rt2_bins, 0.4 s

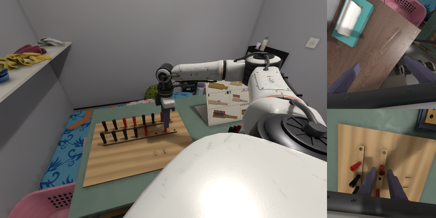R 392 -476 844, 0 0 -100, -76 65 0, 34. L 491 385 1044, 0 0 -100, 0 -100 0, 128. Base. Head -55 38. Camera 119 -71 1313, 45 -65 -62, -82 -57 0

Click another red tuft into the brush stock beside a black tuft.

0 128 127 122 128 128 128 187 128 128 128 128 128 128 0 128 128 128 128 128
